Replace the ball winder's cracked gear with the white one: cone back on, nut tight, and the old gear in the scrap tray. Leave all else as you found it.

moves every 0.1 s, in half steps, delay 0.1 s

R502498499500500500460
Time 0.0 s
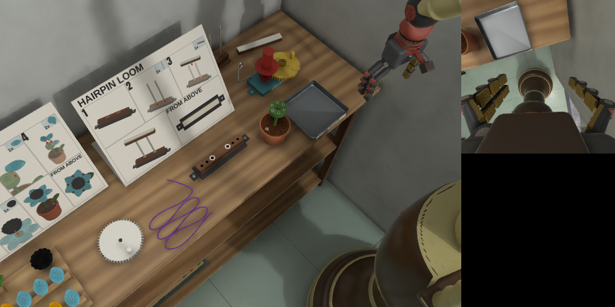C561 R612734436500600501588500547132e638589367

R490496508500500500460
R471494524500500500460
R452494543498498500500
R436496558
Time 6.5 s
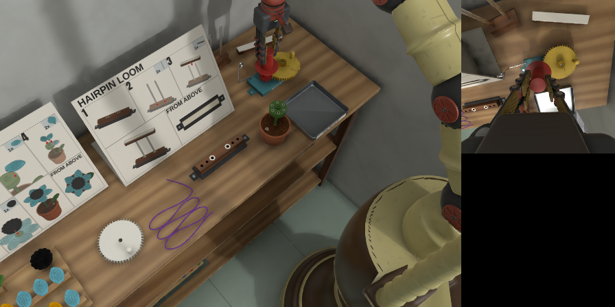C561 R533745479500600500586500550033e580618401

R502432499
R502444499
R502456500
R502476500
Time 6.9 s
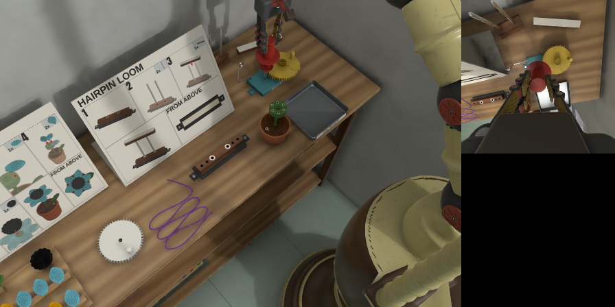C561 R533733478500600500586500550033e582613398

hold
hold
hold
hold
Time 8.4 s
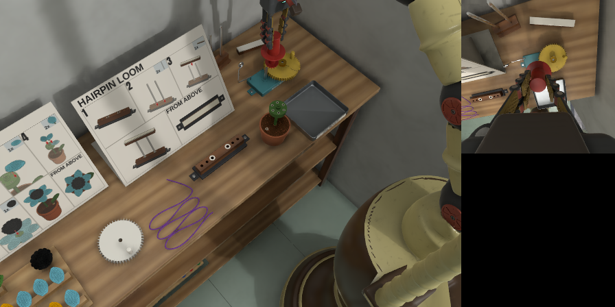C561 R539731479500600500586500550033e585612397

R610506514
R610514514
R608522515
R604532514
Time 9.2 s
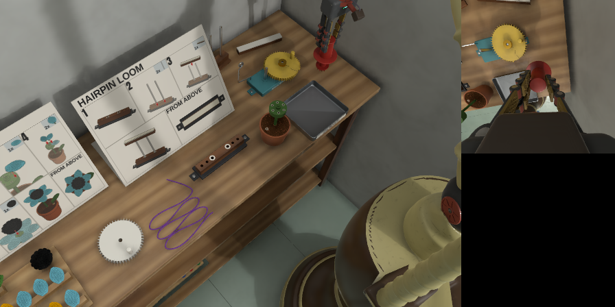C561 R582743486500600499586500550033e604612403

R507538498
R499522496502500500523
R499508498
hold
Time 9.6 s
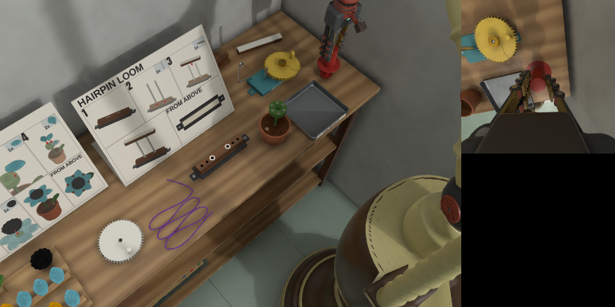C561 R585753487500600500586500550033e605616407

hold
hold
hold
hold
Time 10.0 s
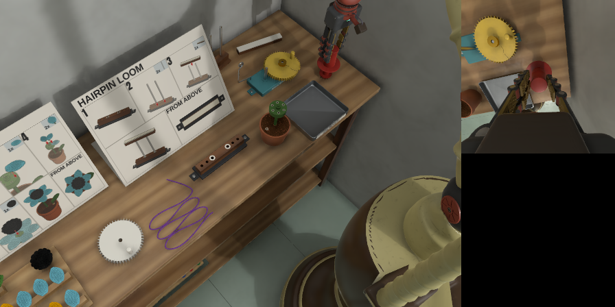C561 R585754487500600500586500550042e605617407

hold
hold
hold
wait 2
R499496498
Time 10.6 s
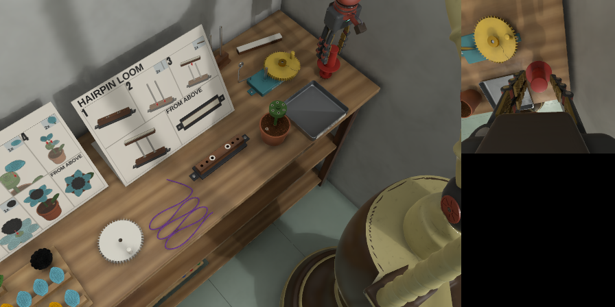C561 R585754487500600500586500550056e605616407

R497496497
hold
hold
hold
R500468498
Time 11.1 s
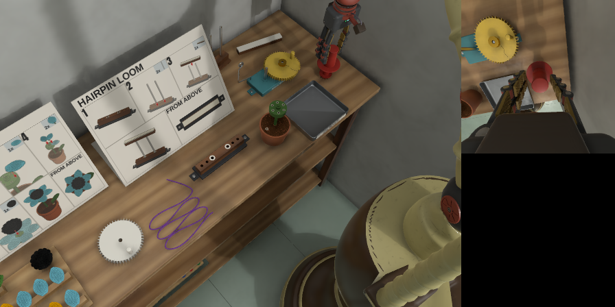C561 R585754486500600500586500550056e604616407

R499440498500504500490
R492426498500520500500
R484438498500540500500
R470460503500566498500
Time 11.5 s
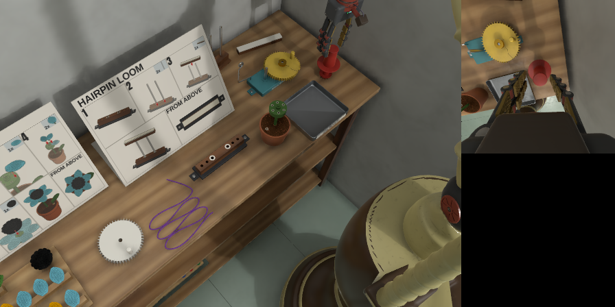C561 R584743486500600500591500541056e605610402

R462486505498586500500
R457502506498596500500
R460506504500598500500
R462510503502598499500
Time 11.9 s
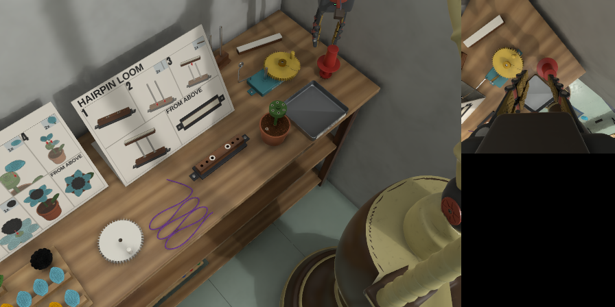C561 R575740488500600499598500479046e600613404

R460514502502598500500
R460518502500598500500
R460520504500596500500
R460522504502596500500
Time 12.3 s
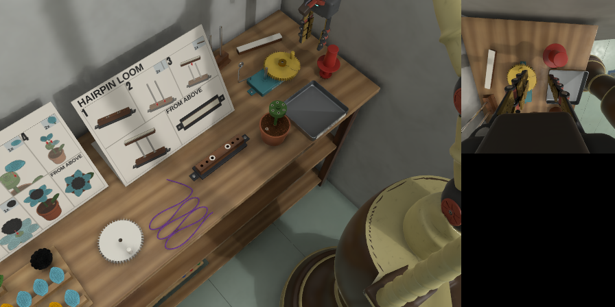C561 R567744489500600499559499419046e595617406

R460524504502598500500
R460524502502598500500
R460524502500598500500
R460526504500598500500
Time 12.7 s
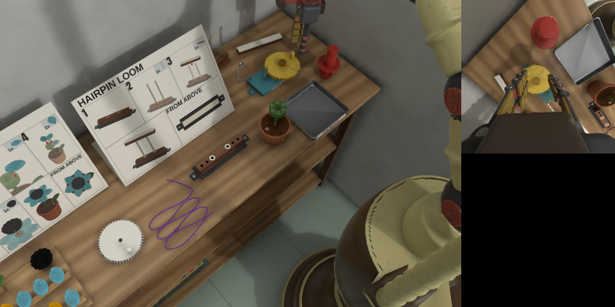C561 R558750490500600500491500400046e590623409

R460528504502596499500
R464526503502588499500
R471522501502576500500
R483510502501546502500
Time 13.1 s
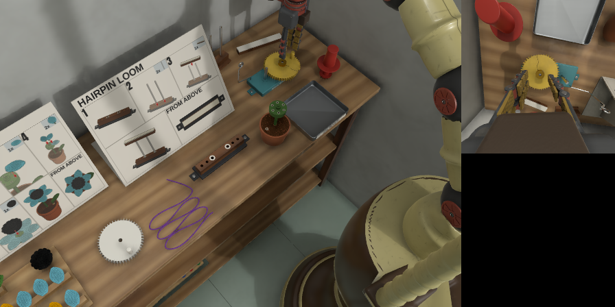C561 R549757491501600499430500429046e585629411

R496502499
R502494499502502500500
hold
R500496498500500500500
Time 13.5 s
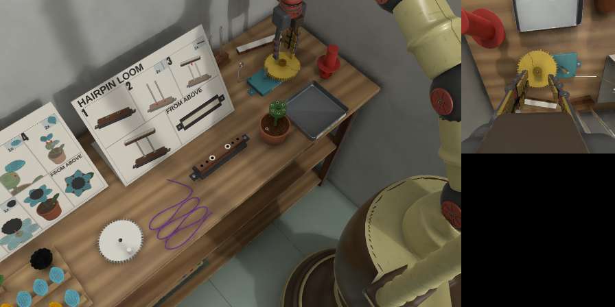C561 R548758491500600500421500439046e585629411

hold
R502502499500500500489
R505516497
R506532493
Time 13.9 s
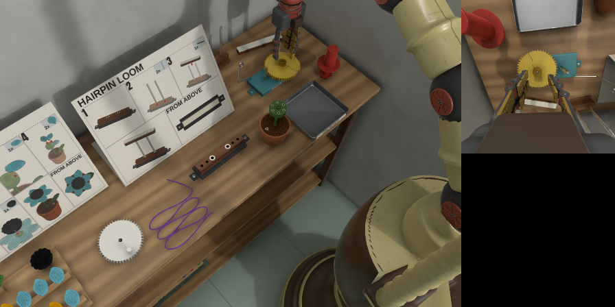C561 R548758491500600500421500439046e585630412

R505540495
R503536497
R502530499
R502522499
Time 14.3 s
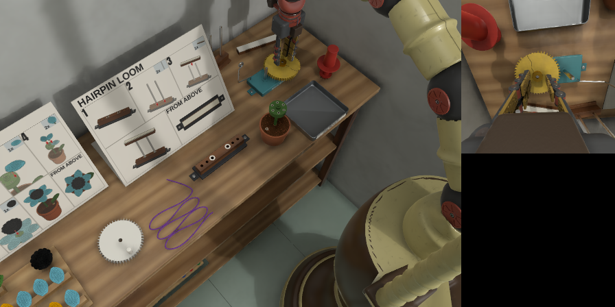C561 R548767491500600500421500439035e584634414

R502510499
hold
hold
R502498499500500502483
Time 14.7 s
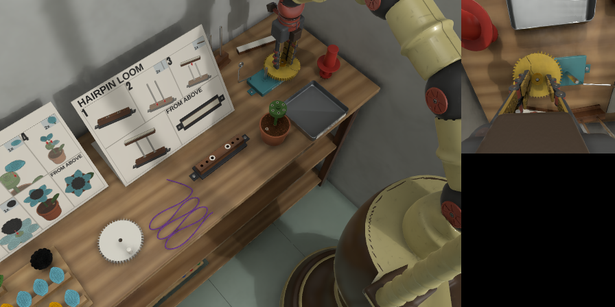C561 R548770491500600500421500439035e584635414

R500498498
R502498499500500500500
hold
hold
